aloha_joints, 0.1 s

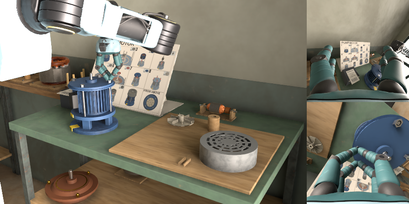R joints 70 23 -73 100 -107 102 135, 436 -43 190, 0 -1 -100, -46 89 -1, 0, tips 19 -6 130, 19 6 131, -19 5 130, -19 -5 130. L joints -1 22 55 127 -81 85 -108, 411 366 404, 80 -60 -7, -55 -77 31, 112, tips 19 66 131, 19 -66 131, -19 -66 131, -19 66 131. Torso joints 773. Base. Camera -441 -784 472, 80 51 -32, 54 -84 -1
[-0.021, 0.379, 0.965, 2.219, -1.420, 1.482, -1.887, 1.00, 0.019, 0.066, 0.131, 0.019, -0.066, 0.131, -0.019, -0.066, 0.131, -0.019, 0.066, 0.131, 1.227, 0.408, -1.282, 1.752, -1.861, 1.772, 2.357, 0.00, 0.019, -0.006, 0.130, 0.019, 0.006, 0.131, -0.019, 0.005, 0.130, -0.019, -0.005, 0.130, 0.773, 0.000, 0.000, 0.000]

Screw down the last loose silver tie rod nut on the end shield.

[-0.018, 0.383, 0.963, 2.217, -1.421, 1.482, -1.884, 1.00, 0.019, 0.066, 0.131, 0.019, -0.066, 0.131, -0.019, -0.066, 0.131, -0.019, 0.066, 0.131, 1.213, 0.429, -1.273, 1.757, -1.867, 1.765, 2.685, 0.00, 0.019, 0.008, 0.124, 0.019, -0.016, 0.118, -0.019, -0.015, 0.119, -0.019, 0.015, 0.119, 0.771, 0.000, 0.000, 0.000]
